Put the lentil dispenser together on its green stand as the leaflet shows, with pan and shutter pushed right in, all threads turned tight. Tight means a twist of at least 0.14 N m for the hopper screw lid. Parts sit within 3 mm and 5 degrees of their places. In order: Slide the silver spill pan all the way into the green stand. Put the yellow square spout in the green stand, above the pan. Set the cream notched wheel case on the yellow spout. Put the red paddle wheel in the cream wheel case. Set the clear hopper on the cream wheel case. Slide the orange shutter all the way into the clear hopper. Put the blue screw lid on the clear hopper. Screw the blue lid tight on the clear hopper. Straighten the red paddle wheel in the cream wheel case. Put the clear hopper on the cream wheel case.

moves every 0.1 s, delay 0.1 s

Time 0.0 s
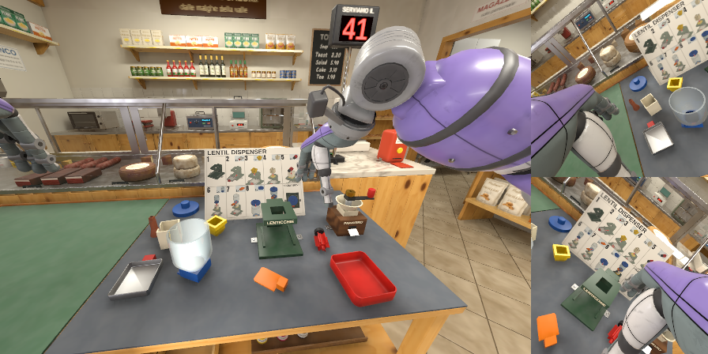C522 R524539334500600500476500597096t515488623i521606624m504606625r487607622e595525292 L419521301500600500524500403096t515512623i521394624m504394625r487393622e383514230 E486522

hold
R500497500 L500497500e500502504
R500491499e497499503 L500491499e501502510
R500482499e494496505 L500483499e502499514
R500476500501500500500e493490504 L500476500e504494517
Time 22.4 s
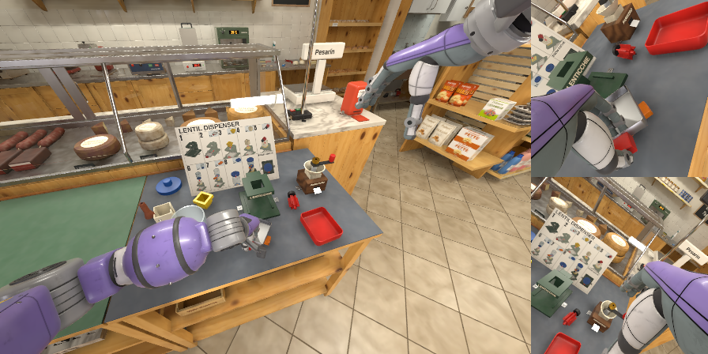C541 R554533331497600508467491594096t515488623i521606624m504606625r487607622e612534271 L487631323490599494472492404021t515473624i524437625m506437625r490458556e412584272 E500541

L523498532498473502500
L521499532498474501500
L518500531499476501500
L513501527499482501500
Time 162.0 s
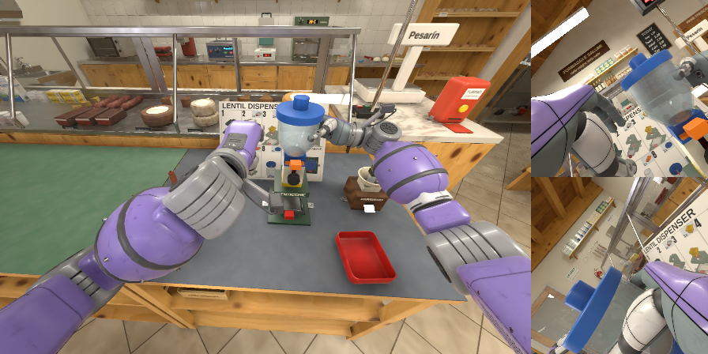C541 R518550353413492452452500588096t515490624i521608623m504600626r487601622e581570283 L491554339510574566487567427048t515484624i524421625m507422625r490459566e423579279 E500541

L503454526474508504500e525440541
L522456523474507505500e540437539
L540463517477506505500e544431531
L552470513480506506500e540426521
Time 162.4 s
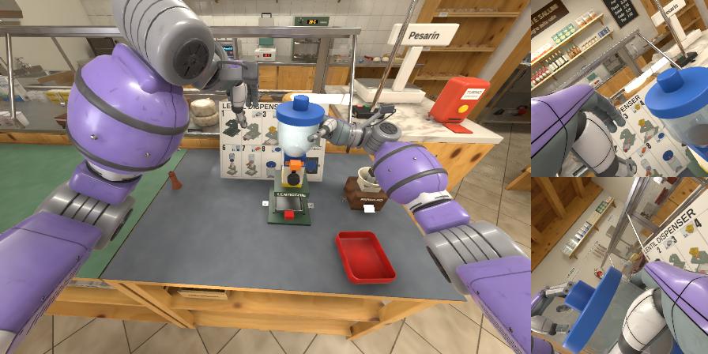C541 R518550353413492452452500588096t515490624i521608623m504600626r487601622e581571283 L491535349510594533476534409048t515484624i524421625m507422625r490459566e432554296 E500541

L552478510483504506500e536430510
L547485508487502505500e533440501
L539492506491502503500e528456497
L527500505494501502500e524475497
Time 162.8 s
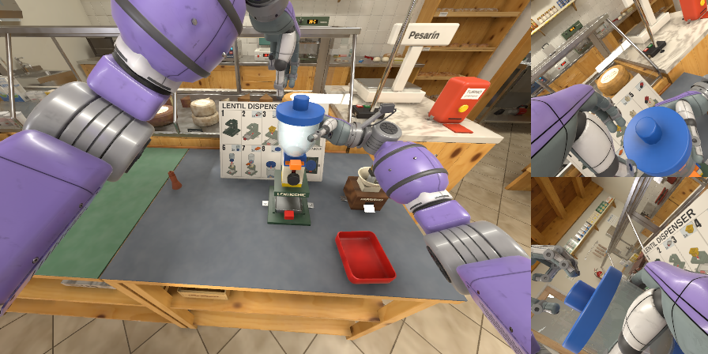C541 R518550353413492452452500588096t515490624i521608623m504600626r487601622e581571283 L511525353502600506467507406048t515484624i524421625m507422625r490459566e448525301 E500541

Rt500522504m501493501 L515504503496500501500e515490498
L506502501
hold
L500500501501500500500
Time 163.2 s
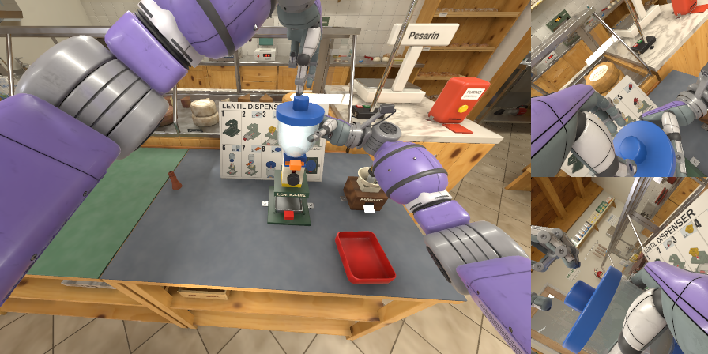C541 R518550353413492452452500588096t515490623i521608623m504600626r487601622e581571283 L519525354500600499466499406048t515484624i524421625m507422625r490459566e455517300 E500541

hold
hold
L500506500
L500515499
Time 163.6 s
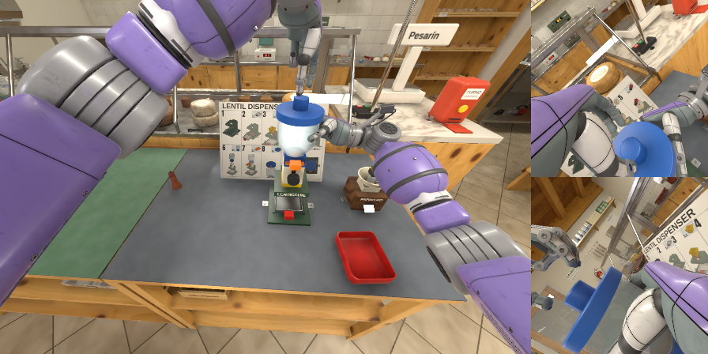C541 R518550353413492452452500588096t514490623i521608623m504600626r487601622e581571283 L519525354500600500466500406048t515484624i524421625m507422625r490459566e455517300 E500541

L500518499
L500516500
L500511500
hold
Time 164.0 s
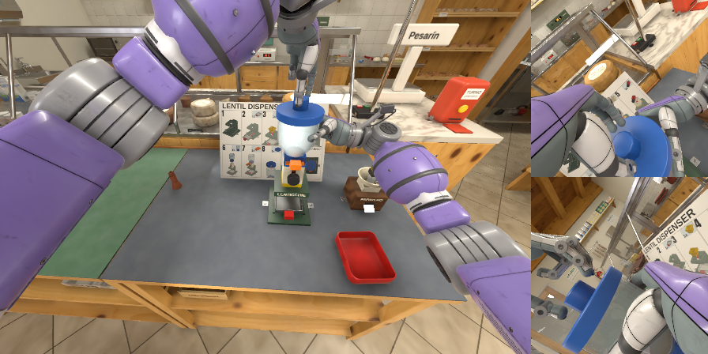C541 R518550353413492452452500588096t514490623i521608623m504600626r487601622e581571283 L519531354500600500466500406048t515484624i524421625m507422625r490459566e453522301 E500541

hold
Lt500499500m500501500
Lt500495500i500505500m500505500
hold
Lt500495500i500505500m500505500
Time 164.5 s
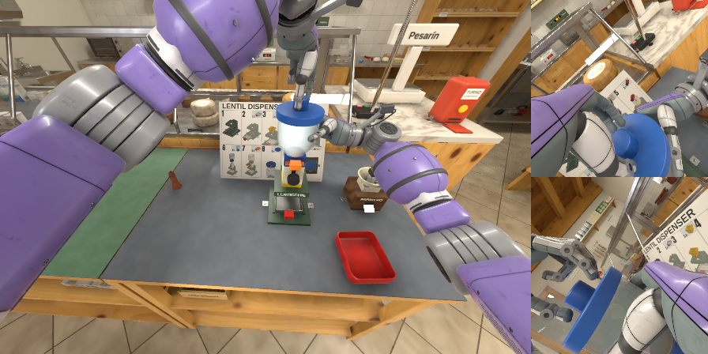C541 R519550353413492452452500588096t514490623i521608623m504600626r487601622e581571283 L519533354500600500466500406046t515483624i524422625m507423625r490459566e453523301 E500541

Lt500496500i500505500m500505500
Lt500496500i500505500m500505500
Lt500496500i500505500m500505500
Lt500501500i500505500m500506500
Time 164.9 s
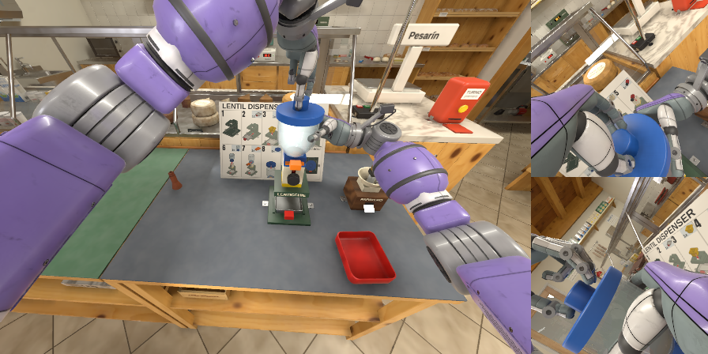C541 R519550353413492452452500588096t514490623i521608623m504600626r487601622e581571283 L519533354500600500466500406034t515478625i524429625m507430625r490459566e453523301 E500541

Li500505500m500503500
Lt500497499i500501499m500501499
Lt501484497i499504499m499505498r500500498
Lt502473493i498509497m499510496r500500497
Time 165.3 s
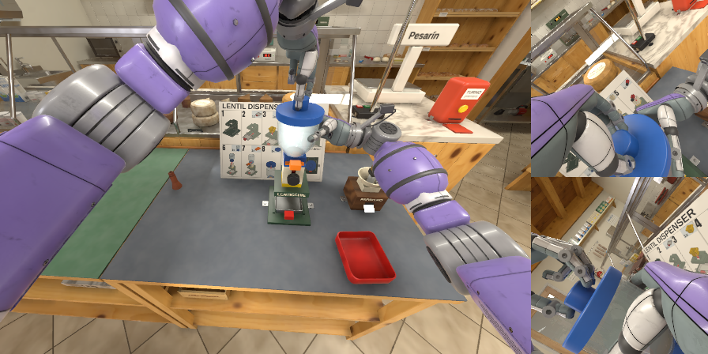C541 R518550353413492452452500588096t514490623i521608623m504600626r487601622e581571283 L519533354500600500466500406031t515479625i524433625m507433626r490459566e453523301 E500541

Lt503469490i498513496m499513494
L500500500501502500500t503471491r500500497
L500500500501505500500i498514496m500515495r500500497
L500500500500506500500m500514495
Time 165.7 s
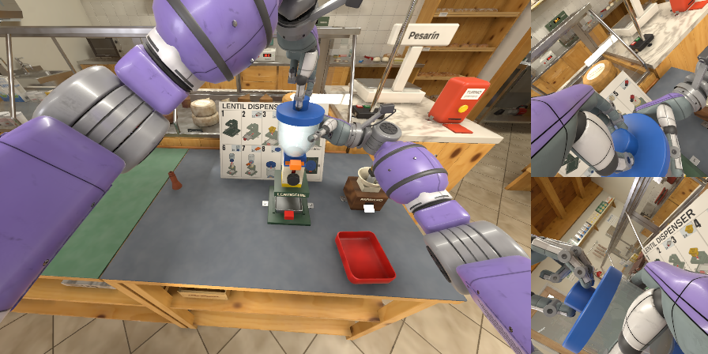C541 R519550353413492452452500588096t514490623i520608623m504600626r487601622e581570283 L519533354500600501464501407028t515476624i524433625m506433625r490459562e453523301 E500541

L500500500500507500500t502471490r500500497
L500500500500507500500t501471490
L500500500500507500500r500499497
L500500500500507500500
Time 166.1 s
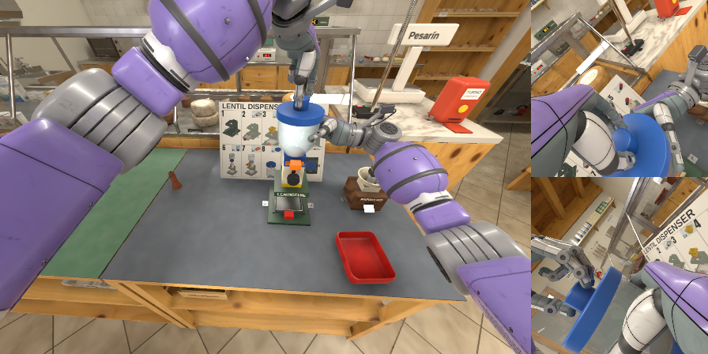C541 R519550353412492452452500588096t514490623i520608623m504600626r487601622e581571283 L519533354500600500455500410028t518475624i523432625m506434625r490459559e452524301 E500541

L500500500500507499500t498472491i499515496r500499498
L501500500500506499500
L501500500500504500500t496472491r500499498
L501500500500503500500
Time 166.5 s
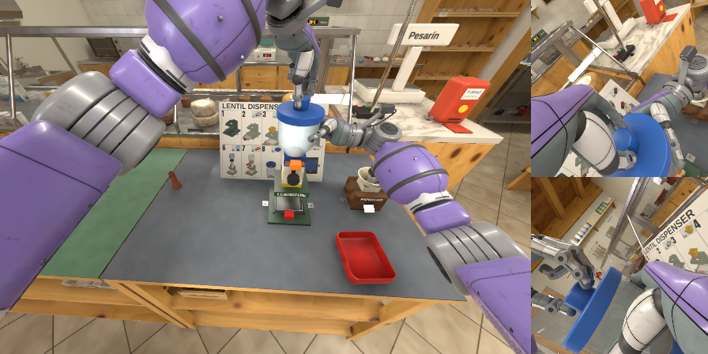C541 R519550353412492453452500588096t514490623i520608623m504600626r487601622e581571282 L519533354500600500448501415027t519476624i524432625m506434625r490458557e451525301 E500541

R500499500500500500500 L500500500500500500500
Lt495472490m500512495r500499500
hold
hold
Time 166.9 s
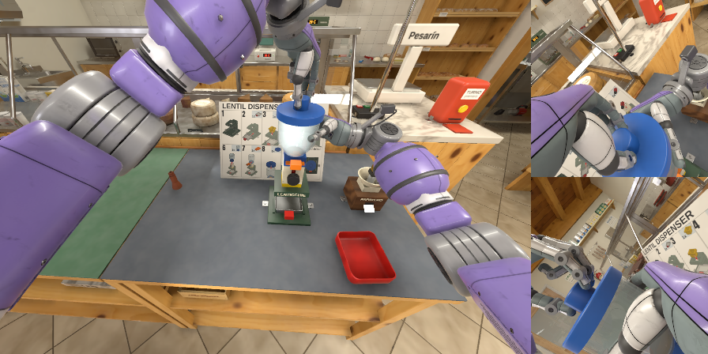C541 R519550353412492453453500588096t514490623i520608623m504600626r487601622e581571282 L519533354500600500448500415027t518475624i524432625m506434625r490457556e451525301 E500541

Lt494472491
Lt497474491i498514496m500512495
L500500500500499500500t497487497i499507498m500506498
L500500500500496500500t501500500i500499500m500500501
L500500500500495500500t500501500m500499500
R500500500500499500500 L500500500500496500500t500501500i500498500m500498500
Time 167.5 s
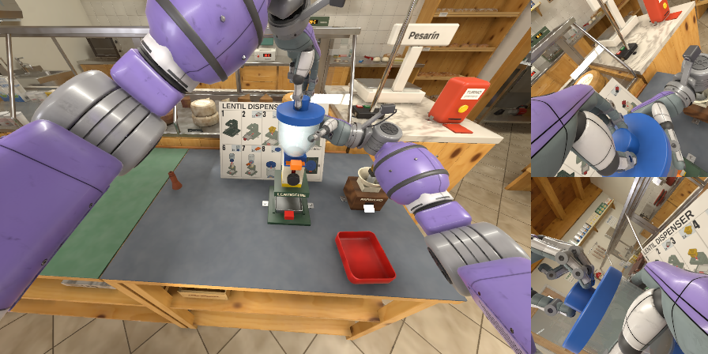C541 R519550353412492453453500588096t514490623i520608623m504600626r487601622e581571282 L519533354500600500452500412030t519477625i524431626m506433626r490457556e451525301 E500541

L500500500500497500500t500501500i500498500m500498499
Lt500502500i500497500m500497500
Lt498508500i500492500m500490500r500502504
Lt497507500i500493500r500501505
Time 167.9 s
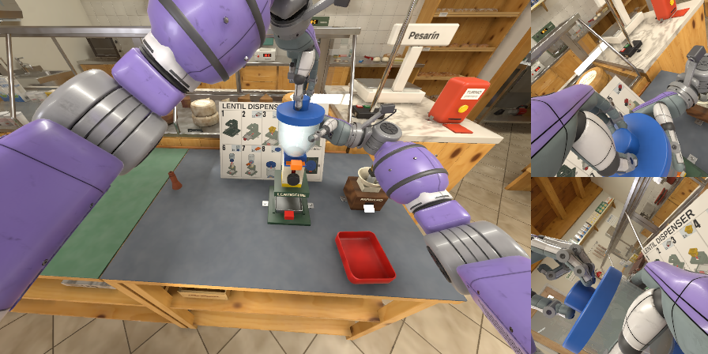C541 R519550353412492452452500588096t514490623i520608623m504600626r487601622e581570283 L519533354500600500455500411035t519479625i524429626m506431625r490457556e452524301 E500541

Lt497504500m501494500r500501505
Rt500520504i500491503m500493500 Lr500501505
Rt500509502i500496501m500497500r500498501 Lt499499500r500501505
Rt500499500i500501500m500501500r500501500 Lr500501504
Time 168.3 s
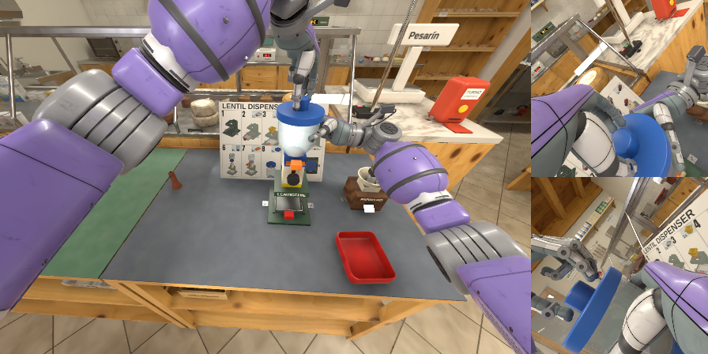C541 R519550353412492452452500588096t514489623i521608623m503600626r487601623e581570283 L519533354500600500455500411047t516485625i524422626m506423626r490459563e452524301 E500541

hold
Rt500499500i500502499m500502500r500502500 Lr500501501
Ri500504498m500503500r500503500
Rt501500500i500508496m500504499r500504499
Rt501493495i500505495m500511495r500510495
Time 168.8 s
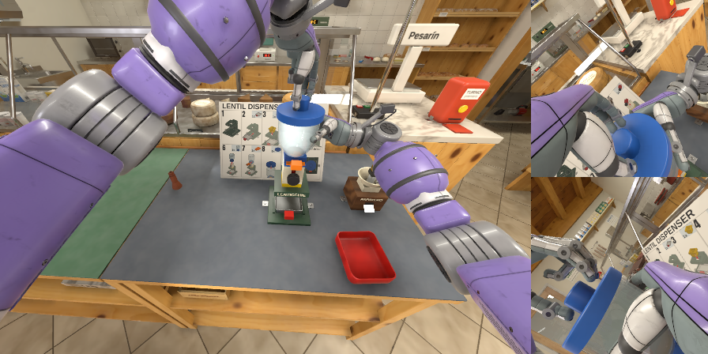C541 R519550353412492452452500588096t514484622i520610623m503602626r487603623e581570283 L519533354500600500455500411047t515484625i524422626m507423626r490460566e452524301 E500541

Rt501487492i501515488m501513493r501511494
Rt499489492i501510491m501513492
Rt500495496i500505496r500508495
Rt500501500i500497503
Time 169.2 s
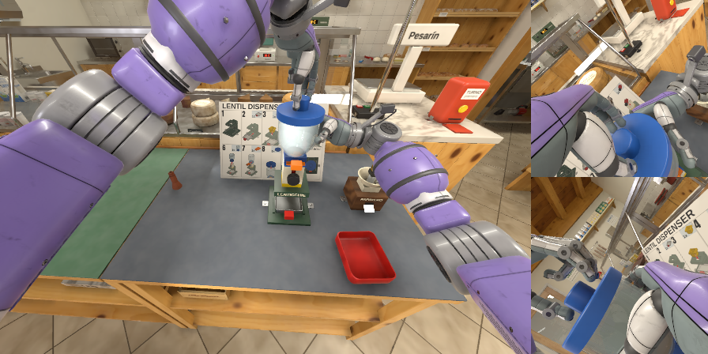C541 R519550353412492452452500588096t515474615i521622613m504615620r488614617e581570283 L519533354500600500455500411047t515484625i524422626m507423626r490460566e452524301 E500541

hold
R504500502 L500493500
R510501505 L500484499
R515501507 L493481496
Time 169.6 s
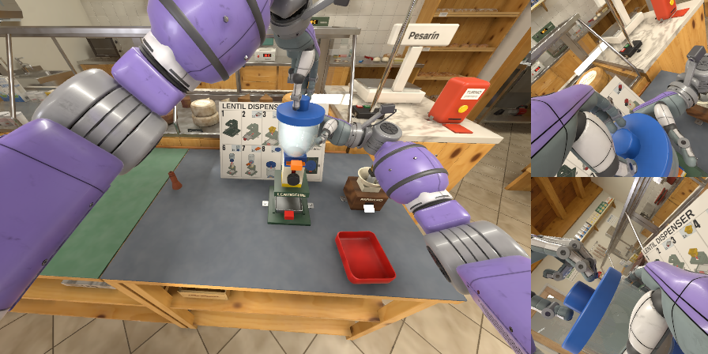C541 R519550354412492452452500588096t515475615i521619616m504619617r487619614e581570283 L519531354500600500455500411047t515484625i524422626m507423626r490460566e452524301 E500541

R517501509 L483484493e482487498
R521502512 L471489489e464487496
R524503514 L464496485
R528502508 L462500483e460503495
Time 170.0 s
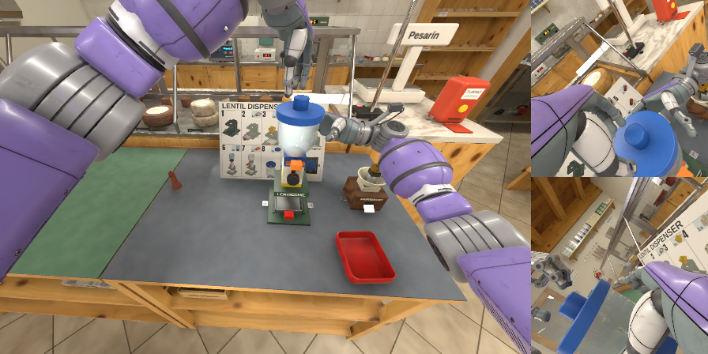C541 R527551358412492452452500588096t515475615i521619616m504619617r487619614e580566286 L512525351500600501455501411047t515484625i524422626m507423626r490460566e445518300 E500541

R532503500 L461502483e460506493
R532501490 L463500484e465505492
R530500482 L465500485
R523501482 L473500488
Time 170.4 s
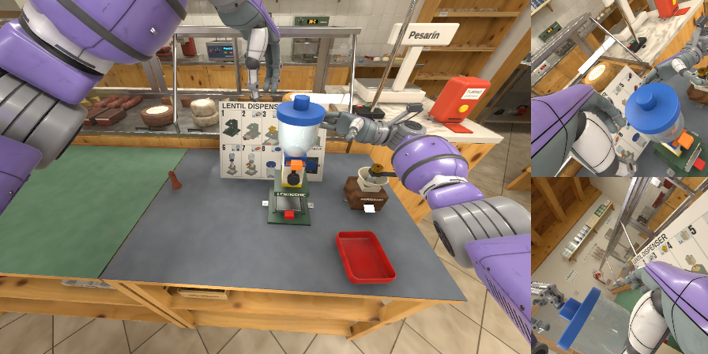C541 R540551358412492452452500588096t515475615i521619616m504619617r487619614e583561287 L496525344500600501455501411047t515484625i524422626m507423626r490460566e428520297 E500541

R516502487 L481501492
R508500493 L490500496
R503500498
hold
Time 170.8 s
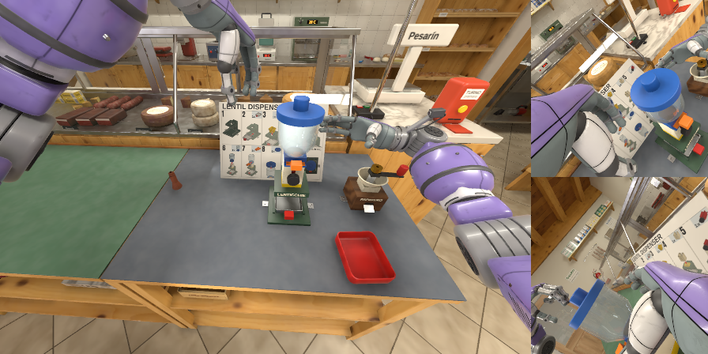C541 R547552352412492453452500588096t515475615i521619616m504619617r487619614e589564281 L487525340501600501455501411047t515484625i524422626m507423626r490460566e420523295 E500541

R500500500
Rt500501501i500498501m500500501r500499501
R494500504t500504503i500496503m500496503r500496503
R486500511t500505502i500497501m500499500
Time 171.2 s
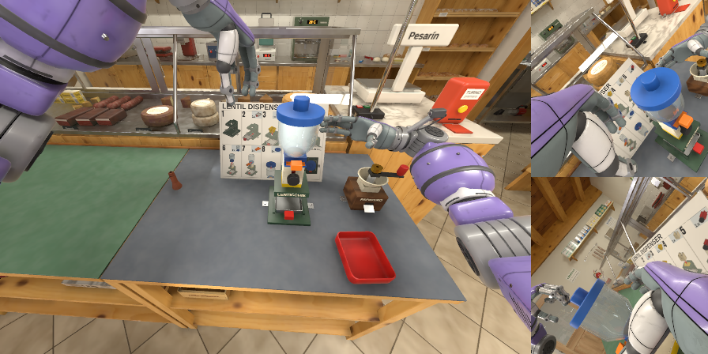C541 R547552352412492452452500588096t515475616i521618617m504619618r487619614e589564281 L487525340500600500455500411047t515484625i524422626m507423626r490460566e420523295 E500541

R477499518t500500499i500499501m500499501r500499501
R472499522t500501500i500499500m500499501r500499500
R470499515t500504502i500496502m500498501
R469498503501501500500t500498499i500499500m500499500
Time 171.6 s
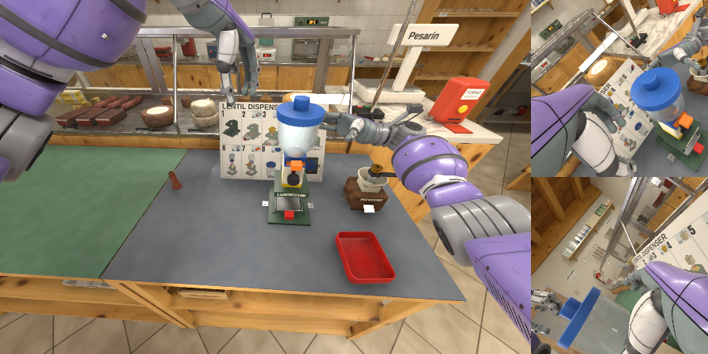C541 R537552360413492452452500588096t515478617i521616618m504617619r487616616e581561288 L487525340500600500455500411047t515484625i524422626m507423626r490460566e420522295 E500541

R471498493t501500500i500500501m500499500e498522491
R474498488500500500500t500505502i500498501m500498501e500522489
R478498488t500515506i500492503m500495502
R482499490t500499500i500500499m500500501
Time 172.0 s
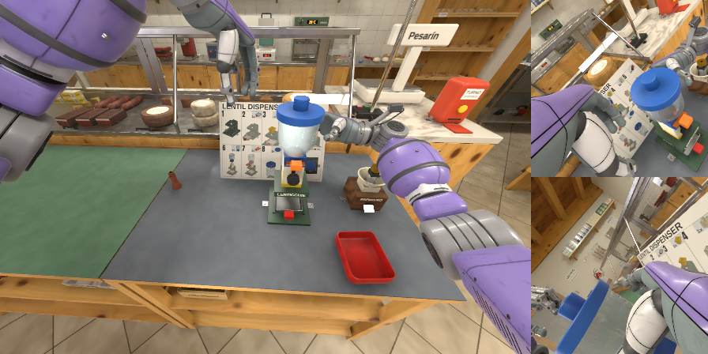C541 R525551357412493452452499588096t515481619i521613620m504615620r487615616e579567286 L487525340500600500455500411047t515484625i524422626m507423626r490460566e420522295 E500541

R486498492i500503499
R488499493
R492500495
R496500498
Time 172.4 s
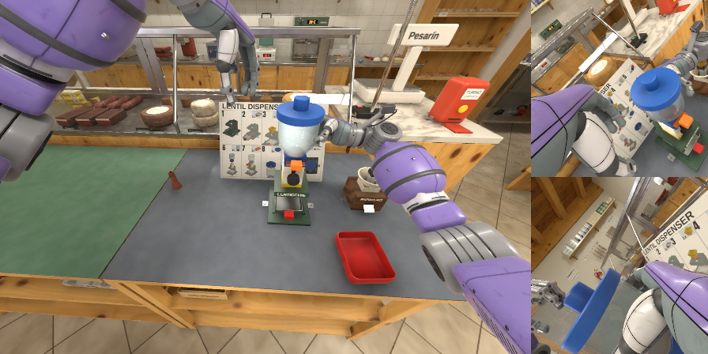C541 R519550353412493452452499588096t515479618i521614619m504615621r487615616e580571283 L487525340500600500455500411047t515484625i524422626m507423626r490460566e420522295 E500541

hold
hold
Rt500501501i500499501m500498501
Rt500505503i500495503m500495503r500496503
Ri500494503m500495503
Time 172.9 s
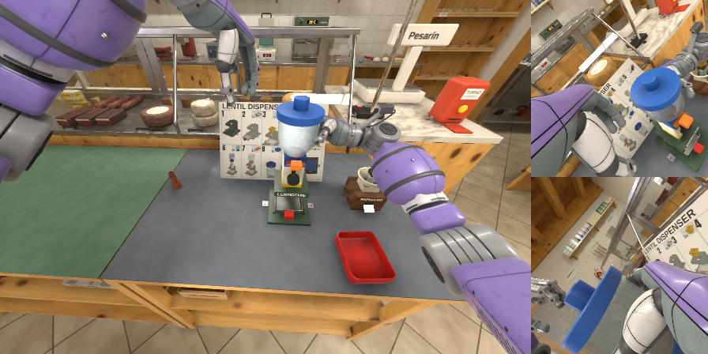C541 R518550353412493452452499588096t515479618i521614620m504614621r487615616e580572283 L487525340500600500455500411047t515484625i524422626m507423626r490460566e420522295 E500541

Rt500506503i500493504m500495503r500496503
Rt500505503i500495503m500495503r500495503
Rt500504502i500495502m500495501r500495503
Rt500502501i500499500m500494501r500494502
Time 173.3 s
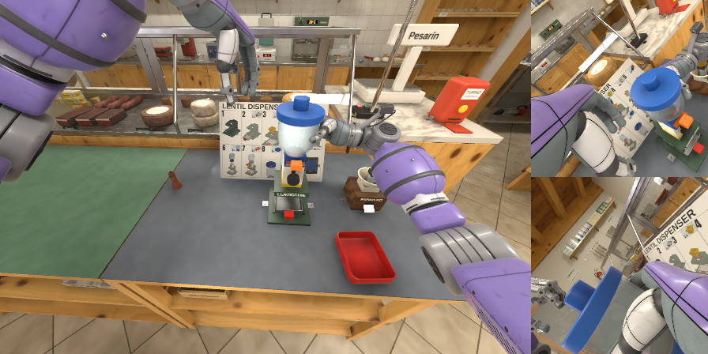C541 R518550353412493452452499588096t515484622i521608623m504608625r487610620e580572283 L487525340500600500455500411047t515484625i524422626m507423626r490460566e420522295 E500541

Rt500500499m500495500r500494501
Rm500494500r500495500
Ri500501500m500495500r500495500
Rm500495500r500495500
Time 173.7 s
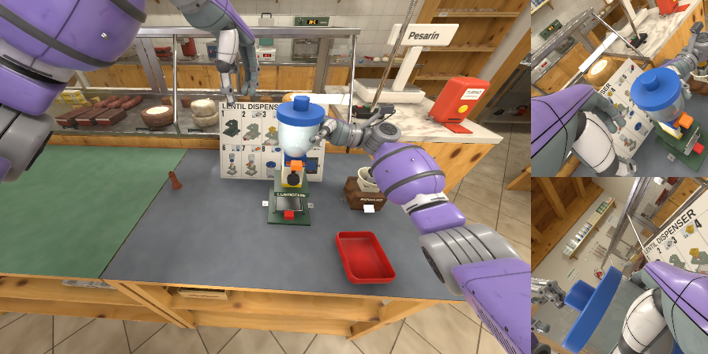C541 R518550353412493452452499588096t515485621i521607623m504601625r487603622e580572283 L487525340500600500455500411047t515484625i524422626m507423626r490460566e420522295 E500541

Rm500499500r500497500
Rt500510503i500494502m500497501
Rt500520505i500488503m500494501
Rt500525504i500486503m500492500
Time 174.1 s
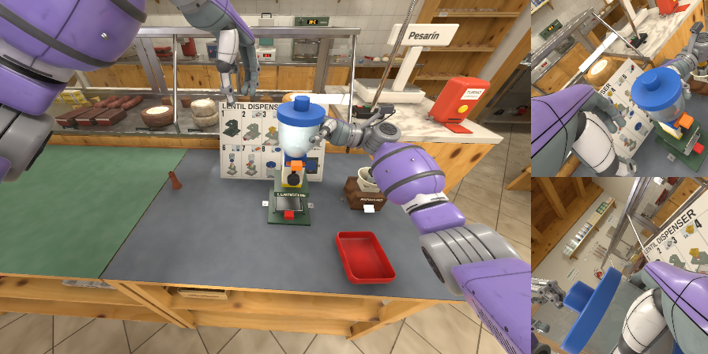C541 R518550353412493452452499588096t515488622i521605624m504599625r487599622e580572283 L487525340500600500455500411047t515484625i524422626m507423626r490460566e420522295 E500541

Rm500492500r500495501
Rt500523504i500488504m500488500r500494501
Rm500488500
R500499500t500523504
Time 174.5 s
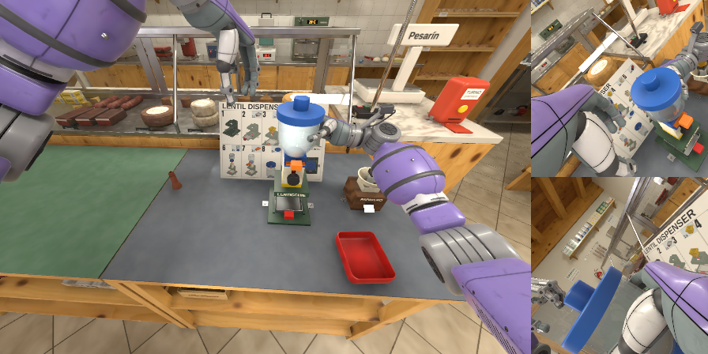C541 R518550353412493452452499588095t515490623i521602625m504598626r487599622e580572283 L487525340500600500455500411047t515484625i524422626m507423626r490460566e420522295 E500541

R500499501t500525504
R499499502
hold
R499500501
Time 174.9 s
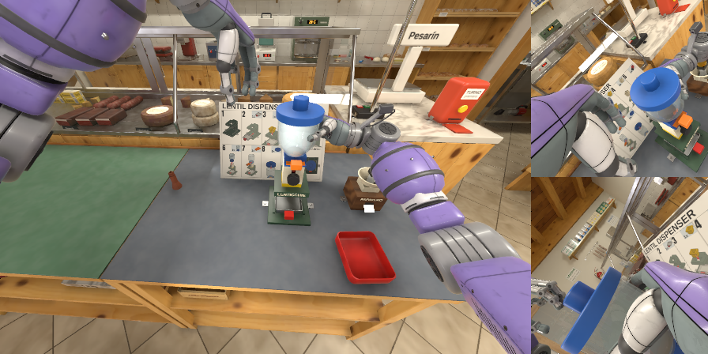C541 R518550354412492452452499588096t515489623i521603625m504598626r487598622e579572283 L487525340500600500455500411047t515484625i524422626m507423626r490460566e420522295 E500541

R500501500
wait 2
R500500500t500522504i499489503m500491500r501497500
Rt500510502i500495501m500496500r500498500
Rt500499500i500499500m500501500r500501500
Ri500499500
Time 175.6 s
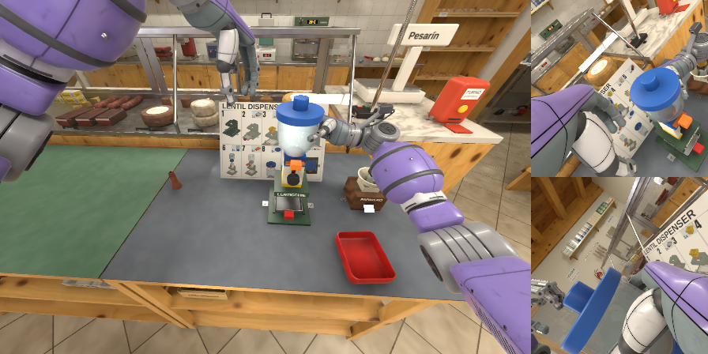C541 R518550354412492452452499588096t515487622i521605624m504597626r487598622e579571283 L487525340500600500455500411047t515484625i524422626m507423626r490460566e420522295 E500541

Rt500500501i500501500m500503500r500503500
Rt500502501m500503500r500503500
Rt501502501i500503499m500505500r500504500
Rt501499499i500508495m500511497r500510497
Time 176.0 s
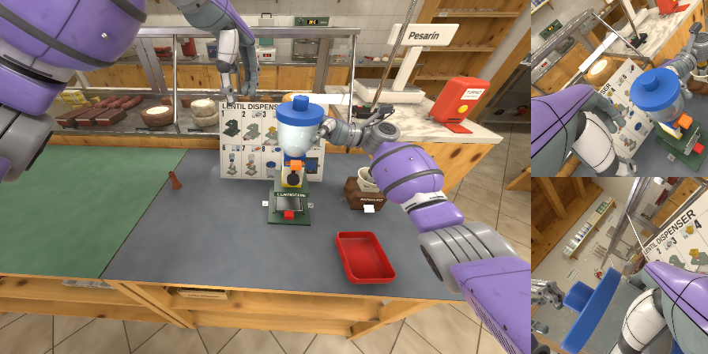C541 R518550354412493452452499588096t515481621i521607624m504600626r487601622e579571283 L487525340500600500455500411047t515484625i524422626m507423626r490460566e420522295 E500541

Rt501492495i500513491m500515494r500513495
Rt503489492i500516487m500514493r500515492
Rt500491492i500511490m500510494
Rt499493493i500502498r500506496
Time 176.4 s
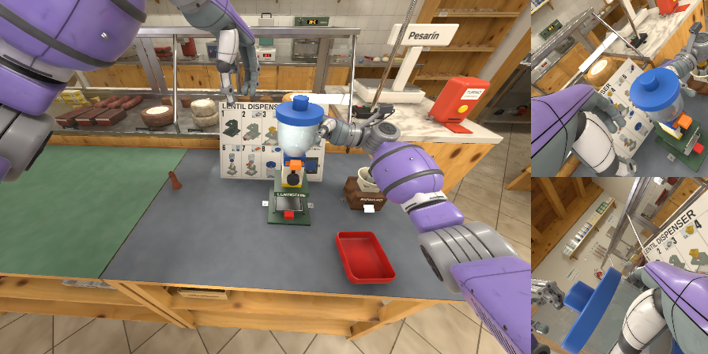C541 R518550354412493452452499588096t516473615i521620614m504616620r487616616e579571283 L487525340500600500455500411047t515484625i524422626m507423626r490460566e420522295 E500541

Rt497500499i500497503
Rt499503502i500496504
Rt500504504
Rt502503502
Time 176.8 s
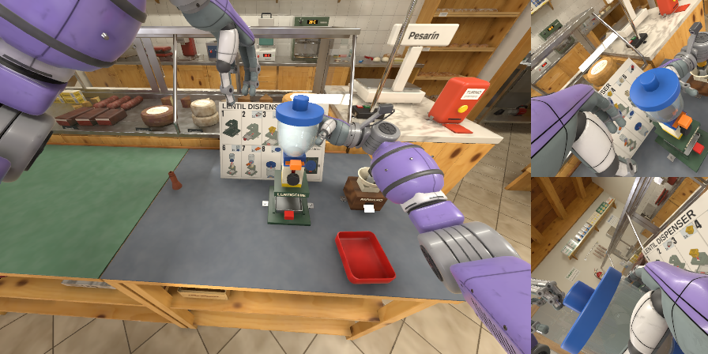C541 R518550354412493452452499588096t514473614i521620616m504619617r487620613e579571283 L487525340500600500455500411047t515484625i524422626m507423626r490460566e420522295 E500541

hold
R504500502
R510501505
R515501508
R517502510
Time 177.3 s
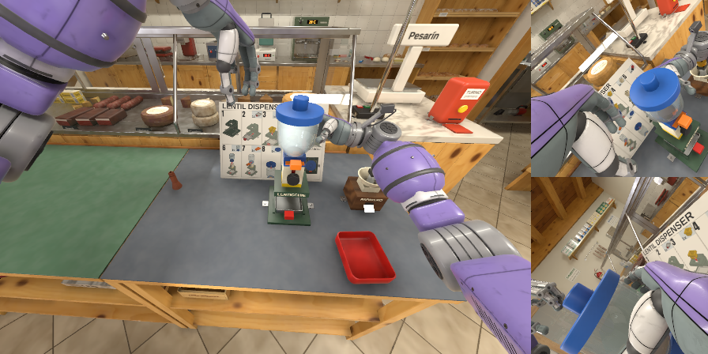C541 R520550355412493452452499588096t516475615i521619616m504620617r487620613e579570284 L487525340500600500455500411047t515484625i524422626m507423626r490460566e420522295 E500541

R521502512
R525502513
R530502508
R531502500
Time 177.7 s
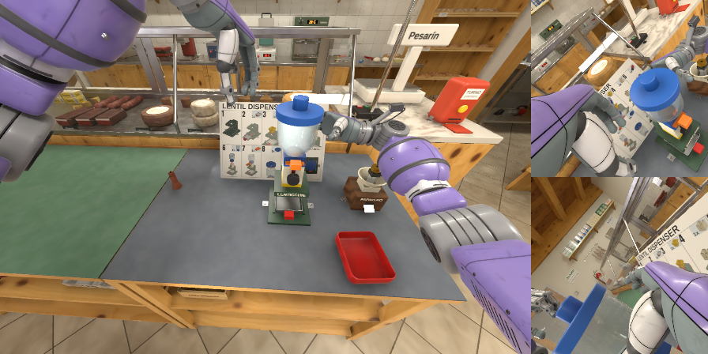C541 R529551360412492452452499588096t516475615i521619616m504620617r487620613e578564288 L487525340500600500455500411047t515484625i524422626m507423626r490460566e420522295 E500541

R532502490
R529501482
R523501482
R516500487
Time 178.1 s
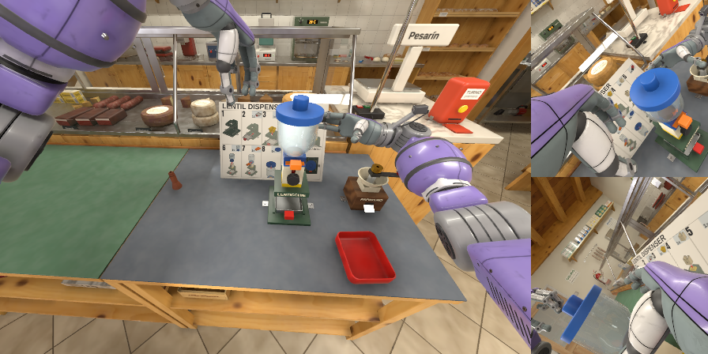C541 R542552357412493453452499588096t516475615i521619616m504620617r487620613e584563285 L487525340500600500455500411047t515484625i524422626m507423626r490460566e420522295 E500541

R509500493
hold
hold
hold
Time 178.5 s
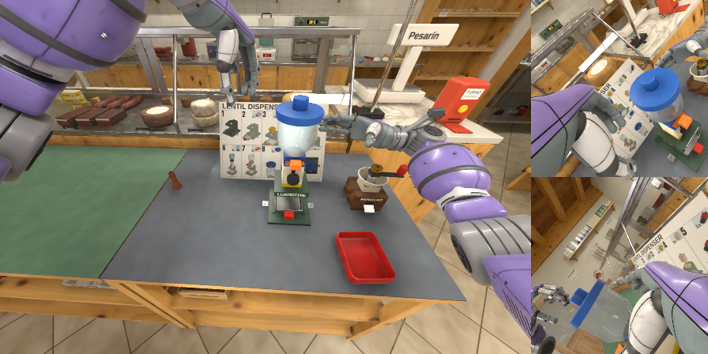C541 R547552353412493452452499588096t516475615i521619616m504620617r487620613e587565282 L487525340500600500455500411047t515484625i524422626m507423626r490460566e420522295 E500541

hold
hold
hold
hold
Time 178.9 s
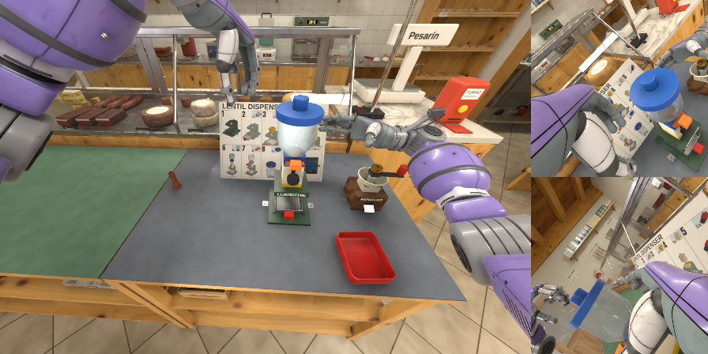C541 R547552353412493452452499588096t516475615i521619616m504620617r487620613e587564282 L487525340500600500455500411047t515484625i524422626m507423626r490460566e420522295 E500541

hold
hold
hold
hold
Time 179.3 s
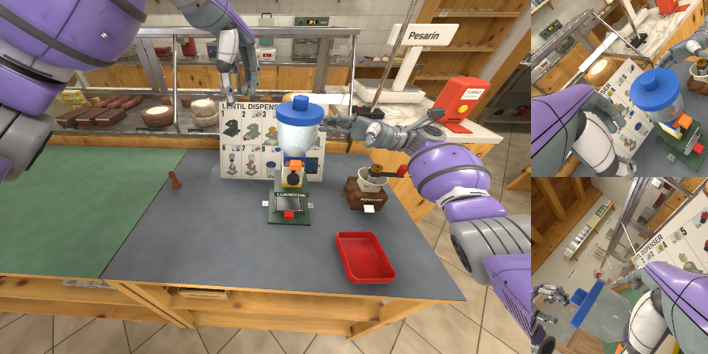C541 R547552353412493452452499588096t516475615i521619616m504620617r487620613e587564282 L487525340500600500455500411047t515484625i524422626m507423626r490460566e420522295 E500541

done
